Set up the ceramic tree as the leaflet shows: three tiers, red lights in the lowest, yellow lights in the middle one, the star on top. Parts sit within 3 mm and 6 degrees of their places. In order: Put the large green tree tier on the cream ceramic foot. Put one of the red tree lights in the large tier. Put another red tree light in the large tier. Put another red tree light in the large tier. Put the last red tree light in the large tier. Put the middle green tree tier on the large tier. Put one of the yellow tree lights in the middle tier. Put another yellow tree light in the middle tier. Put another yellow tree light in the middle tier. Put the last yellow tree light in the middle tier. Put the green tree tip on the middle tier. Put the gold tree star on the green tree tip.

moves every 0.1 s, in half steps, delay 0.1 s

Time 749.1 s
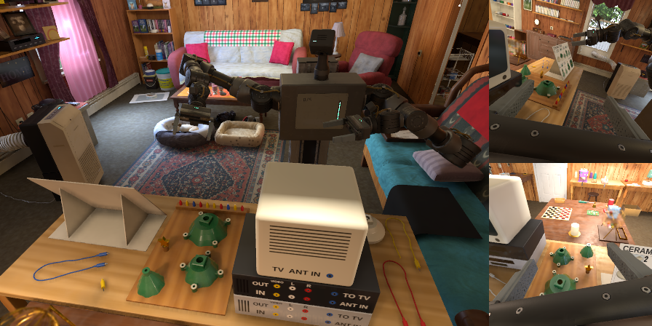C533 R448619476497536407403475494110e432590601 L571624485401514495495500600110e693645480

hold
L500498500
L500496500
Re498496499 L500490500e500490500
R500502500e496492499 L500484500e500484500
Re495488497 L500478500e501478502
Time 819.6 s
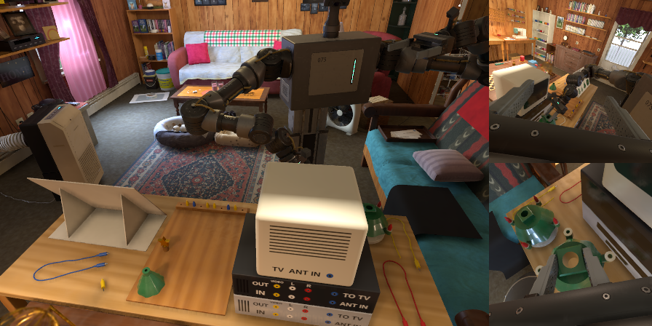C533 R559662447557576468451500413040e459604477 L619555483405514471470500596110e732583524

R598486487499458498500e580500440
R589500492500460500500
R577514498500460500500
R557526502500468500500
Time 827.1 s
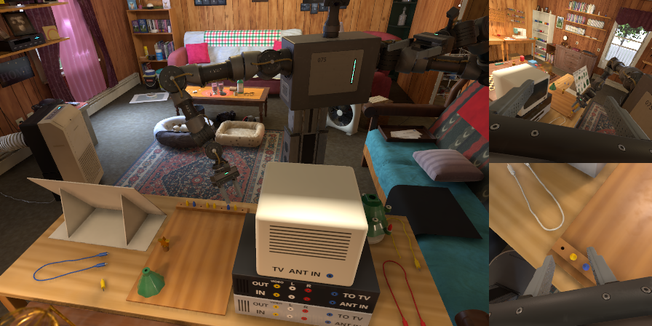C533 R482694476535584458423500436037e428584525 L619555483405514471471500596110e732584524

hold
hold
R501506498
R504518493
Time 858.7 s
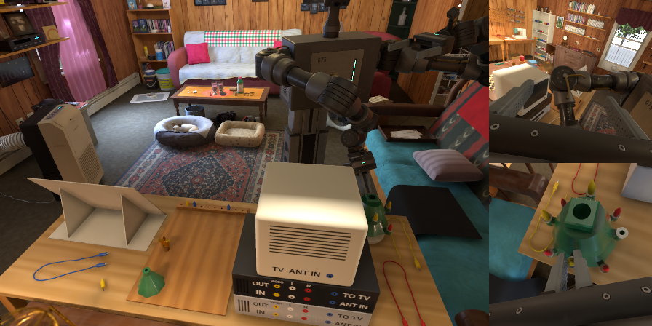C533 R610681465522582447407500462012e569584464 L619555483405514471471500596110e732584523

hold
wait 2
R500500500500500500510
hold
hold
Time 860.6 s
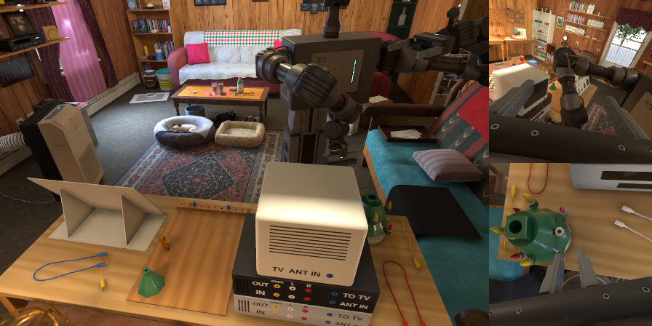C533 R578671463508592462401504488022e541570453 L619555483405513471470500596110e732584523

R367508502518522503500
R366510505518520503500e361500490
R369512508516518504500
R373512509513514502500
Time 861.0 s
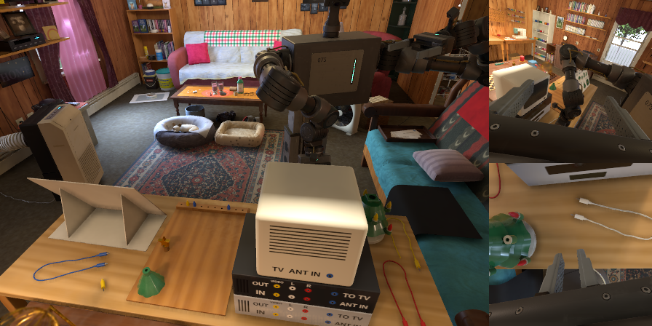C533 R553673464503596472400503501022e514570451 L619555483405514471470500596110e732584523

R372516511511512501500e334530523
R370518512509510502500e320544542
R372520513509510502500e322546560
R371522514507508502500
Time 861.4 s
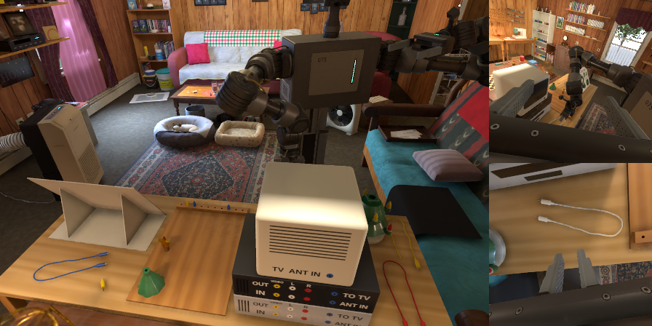C533 R529676467500598478400502508022e482577458 L619555483405514471471500596110e732584523

R374522517506508500500e332536601
R374522517504506501500e341532617
R374524519
R374526519502504501500
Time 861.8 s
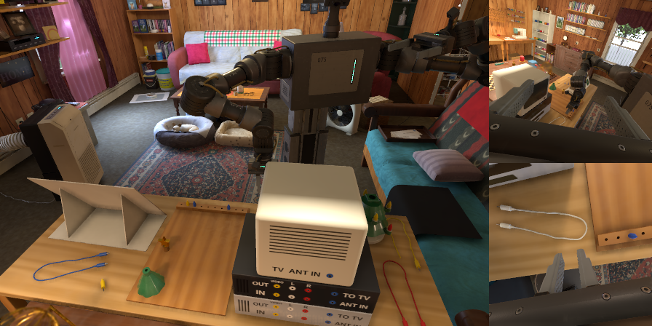C533 R505680470499598482401501513022e452583479 L619555483405514471471500596110e732584523

R377526520
R375528521
R375528523500502500500
R375526523
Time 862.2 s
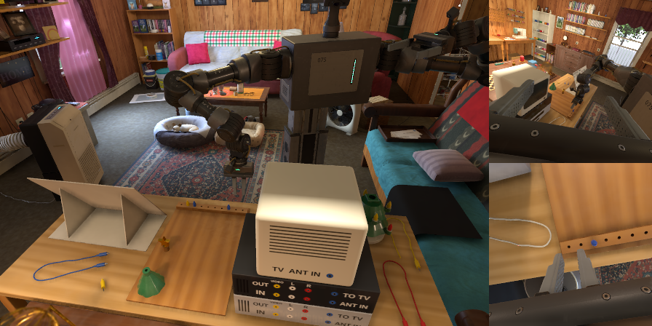C533 R482686475498599483401501514022e434584506 L619555483405514471471500596110e732584523

R377526520
R377526520502500499500
R379528520
R379528520502502499500
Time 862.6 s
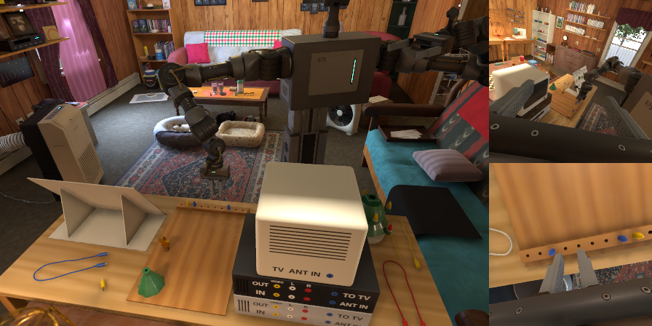C533 R459691479499599484401501515022e427582526 L619555483405514471471500596110e732584523

R379528520
R381526521501502502500
R399520518
R423516515
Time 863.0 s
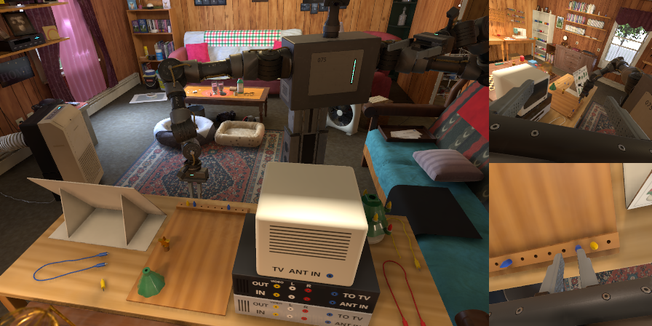C533 R437696483498599485401501516022e426581534 L619555483405514471471500596110e732584523

R454508508
R480504504
hold
hold
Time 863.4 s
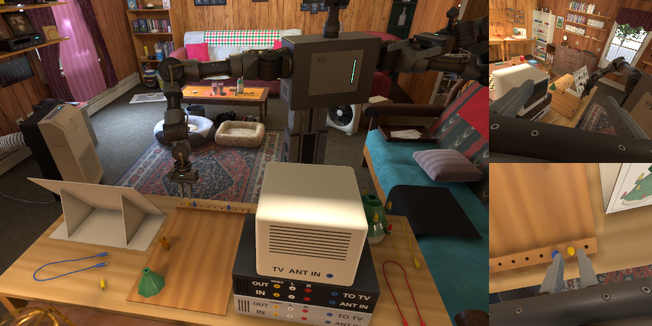C533 R431697484498599484401500516022e426580535 L619555483405514471470500596110e732584523

hold
R500508494
R501518489502502499500
R501524489
R500526492
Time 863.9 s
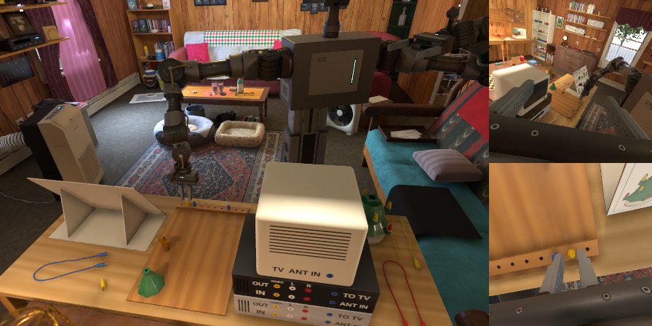C533 R431700483498599485401500517022e426581531 L619555483405514471470500596110e732584523

R498526494
R499526498
R500522500
R501516502
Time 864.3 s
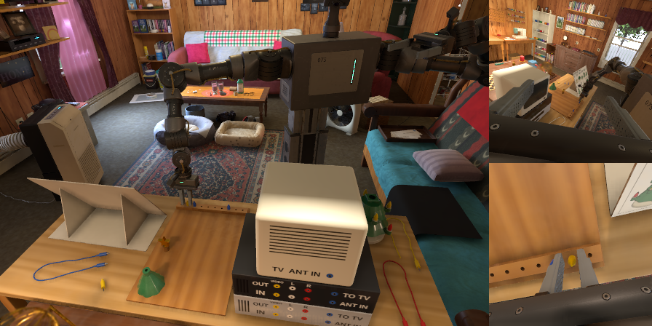C533 R431705482498599485401500517022e427583526 L619555483405514471471500596110e732584523

R501510502
hold
R500500500
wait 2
R500500500500500500486
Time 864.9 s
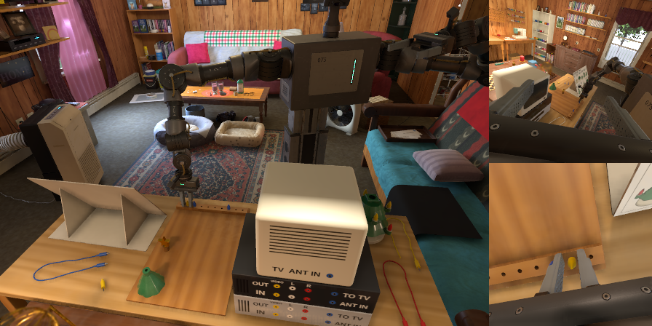C533 R431706482498599485401500517022e427584525 L619555483405514471471500596110e732584523

hold
hold
hold
R500494500
R500482500
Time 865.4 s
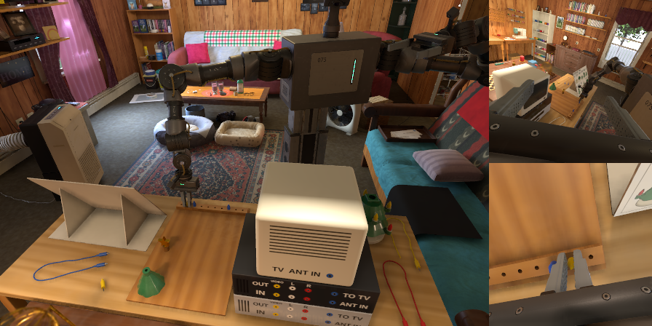C533 R431706482498599485401500517012e427584525 L619555483405514471471500596110e732584523

R502464499
R506446500
R527432494500492500500
R559428488500482500500
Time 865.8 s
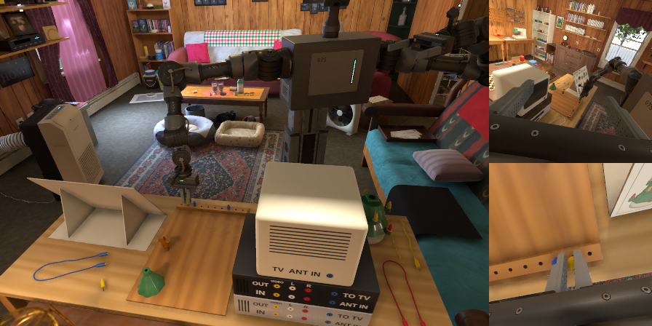C533 R432698482498599485401500517012e426580533 L619555483405514471471500596110e732584523

R593442482500472500500
R616462477500466500500
R626480475500462500500
R628488474500462500500
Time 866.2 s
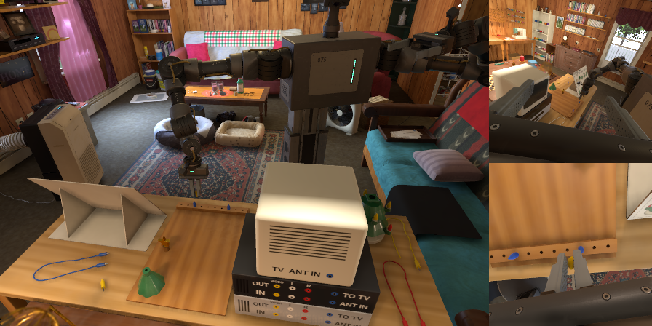C533 R449688479500599485400500499012e426580530 L619555484405514471471500596110e732584523

R629488476500462500500
R629488478502462499500
R629488478502462499500
R629488476500462500500
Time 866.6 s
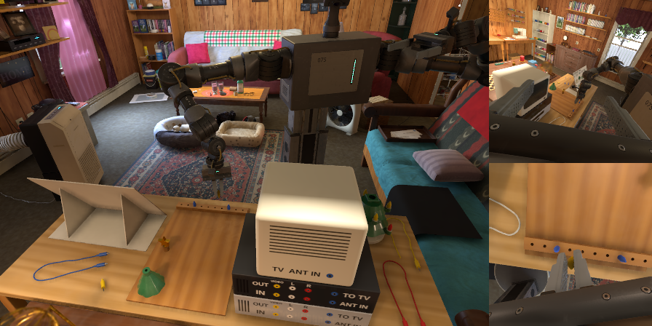C533 R473686474504599485403500474012e431584514 L619555483405514471470500596110e732584523

R630488475500462500500
R629488476500462500500
R627488477500462500500
R625488479500462500500e586518389
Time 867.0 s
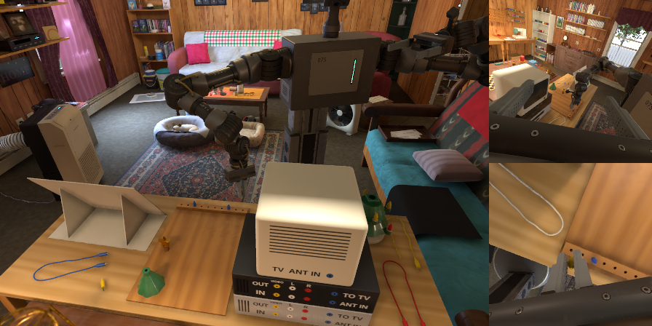C533 R497684469507599487413500451012e441589493 L619555483405514471470500596110e732584523

R627488478500462500500e598508387
R629488478500462500500
R629488476500462500500
R627488478500464500500
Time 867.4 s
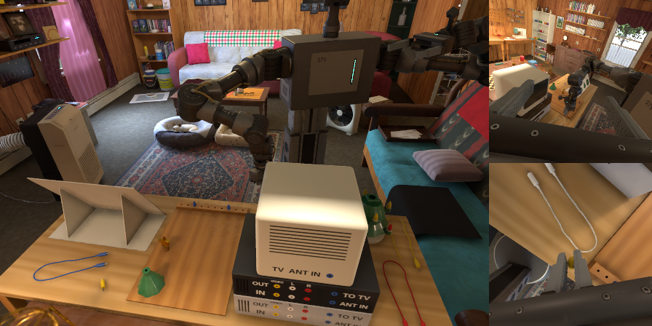C533 R521682464510599489428499431012e460591473 L619555483405514471470500596110e732584523

R627488478500462500500
R627488478500462500500
R627488477500462500500
R629488478500462500500e622490449
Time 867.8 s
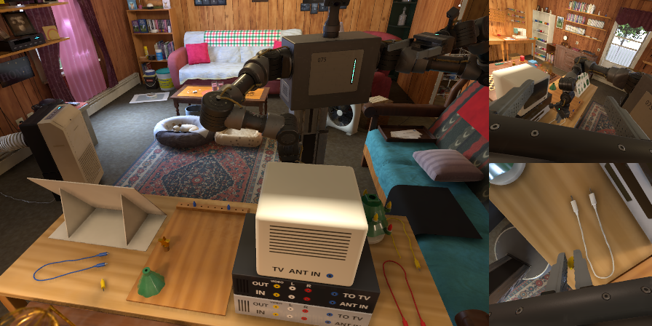C533 R545680460512599492447500415012e482592459 L619555483405514471470500596110e732584523

R627488477500464500500
R627488478499462498500
R623488480499462498500
R620488481499464498500
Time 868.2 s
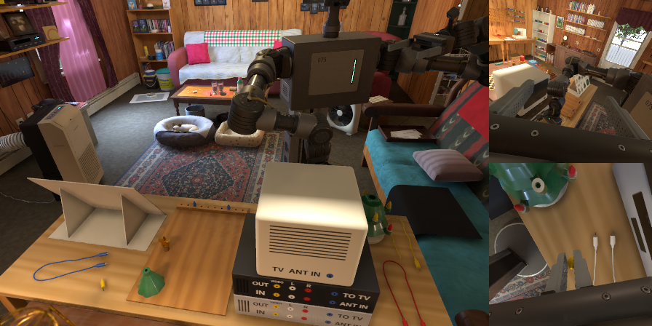C533 R569677455514599495469500405012e505590452 L619555483405514471470500596110e732584523

R601490482500470500500
R575492486500478500500
R548494492500486500500
hold
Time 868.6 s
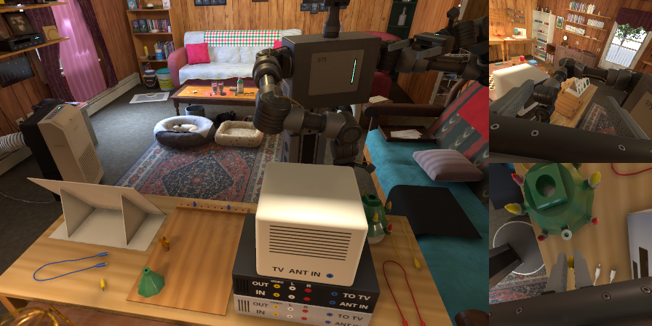C533 R587676452514599498487500401012e520589451 L620555483405514471470500596110e732584523

R504498499
hold
hold
R508502500
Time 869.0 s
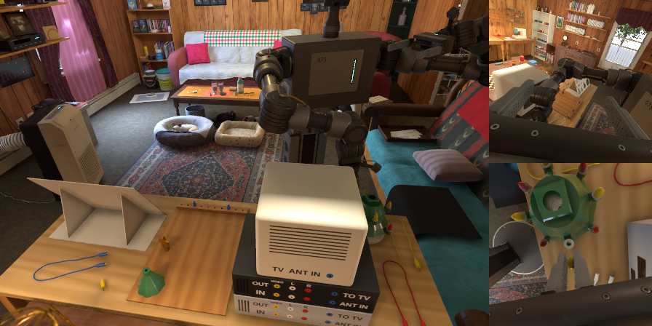C533 R588675451515599498489500401012e521589451 L619555483405514471471500596110e732584523

R516502499
R523502499
R523502499
R518504499
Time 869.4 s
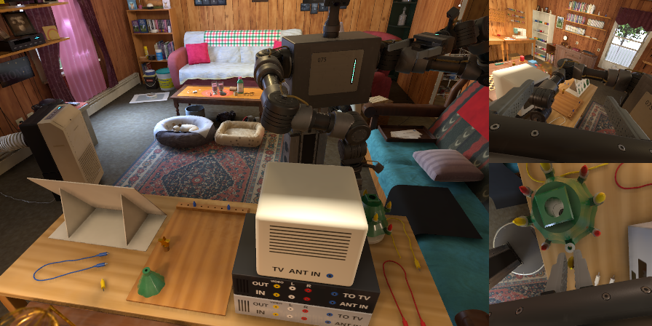C533 R591676451514599498489500401012e524589451 L619555483405514471470500596110e732584523

R513504500
R506508498
R502510499
R500514500
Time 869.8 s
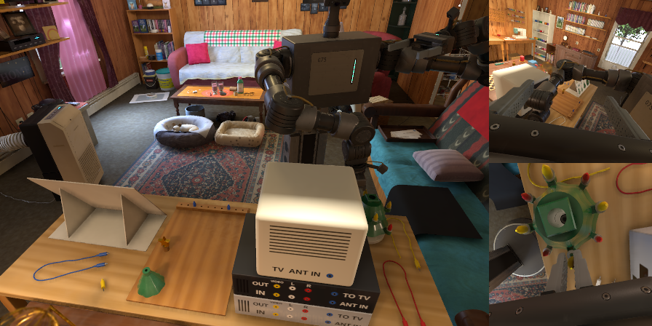C533 R594677451514599498489500401012e526590451 L619555483405514471470500596110e732584523

R500512500
R501514502
R500516500
R499518502
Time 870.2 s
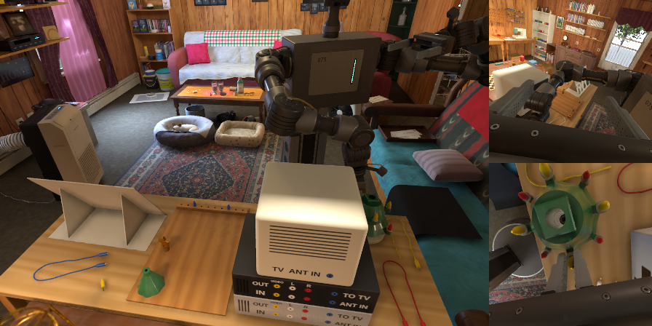C533 R594680451514599498489500401012e526592451 L619555483405514471471500596110e732584523

R498518501
hold
hold
R500500500
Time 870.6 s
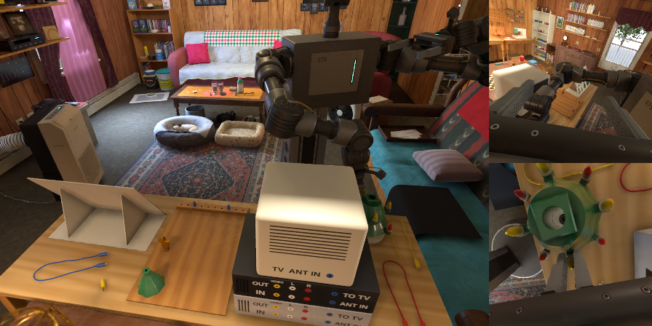C533 R593682451515599498489500401012e526594452 L619555483405514471471500596110e732584523

hold
hold
R500500500500500500530
hold
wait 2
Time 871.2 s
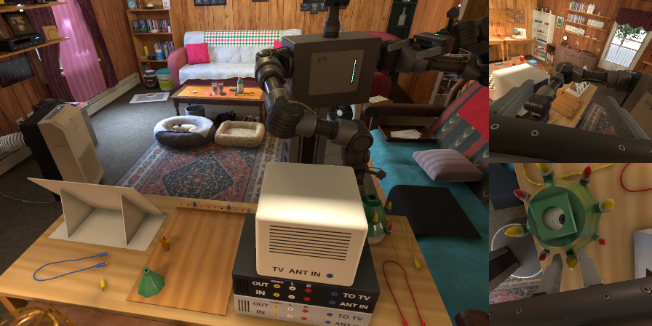C533 R594682451514599498489500401041e526594452 L619555483405514471471500596110e732584523

hold
hold
R500492500
R500476500
R483462499498504499500
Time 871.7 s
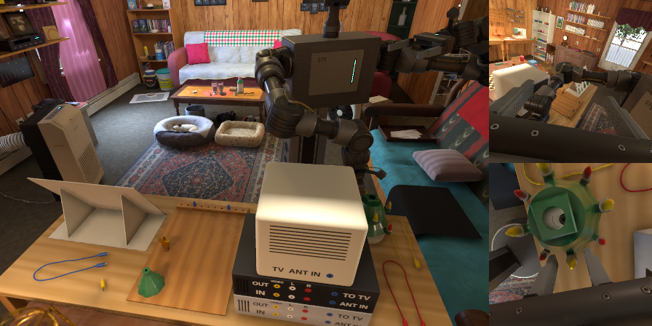C533 R594681451515599498489500401042e526593452 L619555483405514471471500596110e732584523

R451456498495512497500
R418466498493522496500
R391484497492530494500
R380500496489534493500e378498512
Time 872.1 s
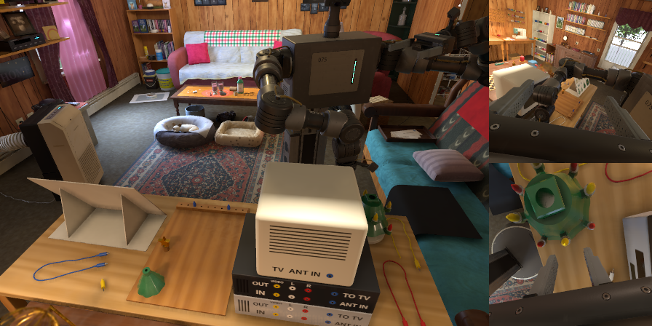C533 R581674451516598492477496403042e512589451 L619555483405513471471500596110e732584523

R374508496489536493500
R375508496490534495500
R375508496490534495500
R375508496490534495500
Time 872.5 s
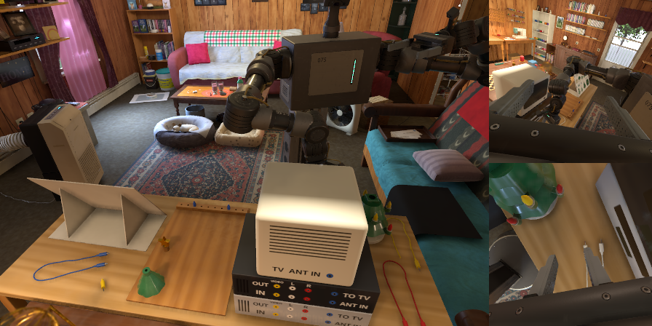C533 R557676450517597481455491411042e488590457 L619555483405514471471500596110e732584523

R374508498489536493500
R376508498489534493500
R376508498488534493500
R375508494488534493500e385498589
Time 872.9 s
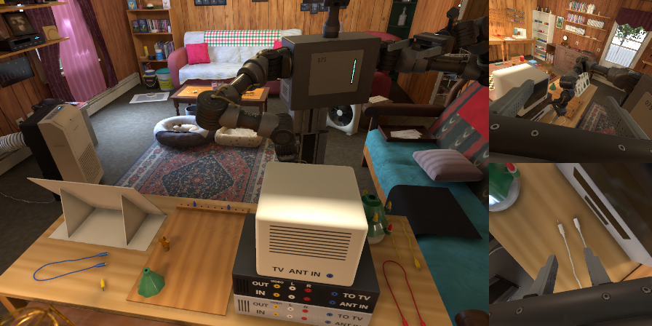C533 R534677450516594470436487425042e464592470 L619555483405514471471500596110e732584523

R375508494488536495500
R374508492489536493500
R373508488489536493500
R373506482488534493500
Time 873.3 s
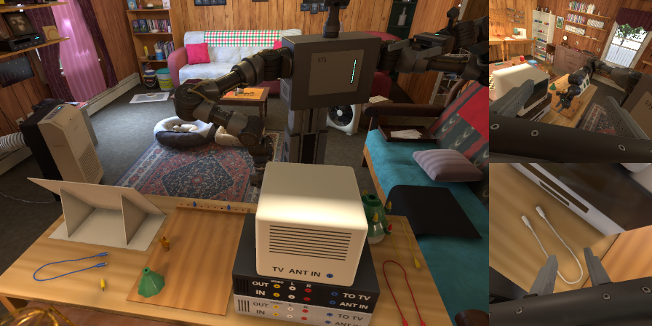C533 R510679449512591460419486443042e445591489 L619555483405514471471500596110e732584523

R374506477488534493500
R375508473488536493500
R379506467488536493500
R380506461488536493500
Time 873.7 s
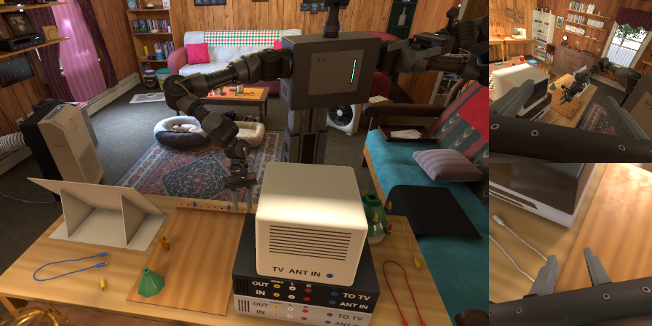C533 R486680444505587451408485464042e434588507 L619555483405514471471500596110e732584523

R380506455488536493500
R381508450488536493500
R383508445488536493500
R388508440488536493500
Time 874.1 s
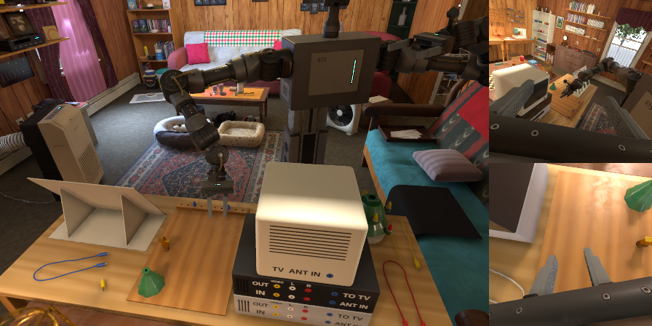C533 R463682435497583445401488488042e431587513 L619555483405514471470500596110e732584523

R392506432488536493500
R395506427489534493500e510506476
R398506424489534493500
R404504418490532495500
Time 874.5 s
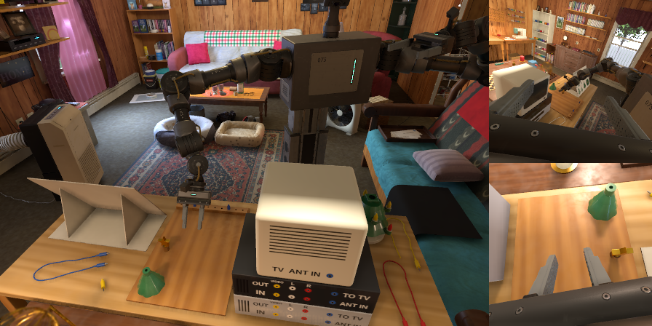C533 R443683423488579440401493511042e433588510 L619555483405514471470500596110e732584523

R406506416490534495500
R413506411490532495500
R422506413490530495500
R435506423491524497500
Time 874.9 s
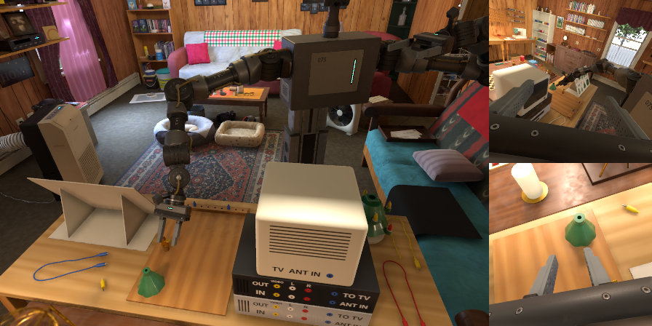C533 R426684407478576439405498531042e438593500 L619555483405514471470500596110e732584523

R453504441493518498500
R473502464496512499500
hold
hold
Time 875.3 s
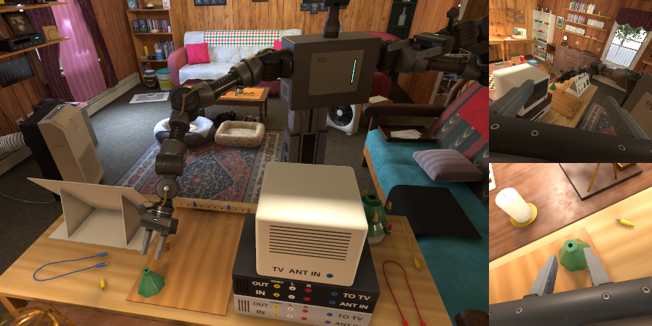C533 R418685398473574439408500540042e443597493 L619555483405514471470500596110e732584523

hold
hold
R496510487
R490518474
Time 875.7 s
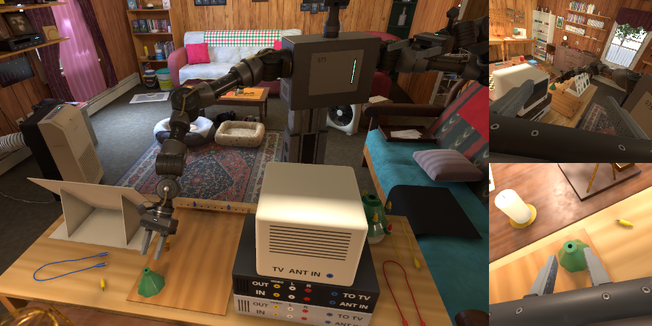C533 R418685398473574438408500540042e444598493 L619555483405514471471500596110e732584523

R488524466
R488524466502502499500
R489524472
R494522479
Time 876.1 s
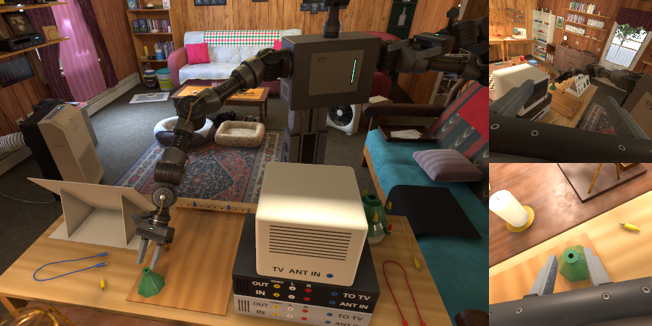C533 R416690392473575439409500540042e452604485 L619555483405514471470500596110e732584523

R495520491
R499518498
R500514500
R500510500
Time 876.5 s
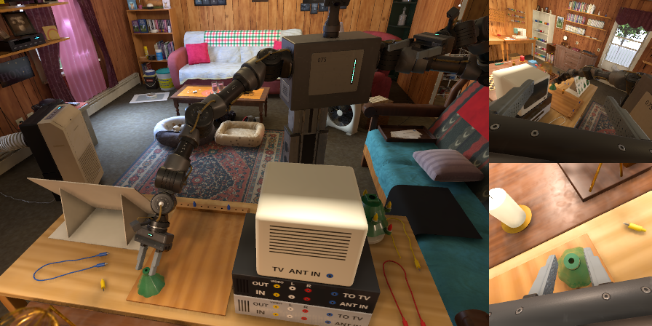C533 R416693391473575439409500540042e456608482 L619555483405514471470500596110e732584523

R500506500
hold
hold
hold
R500500500500500500471
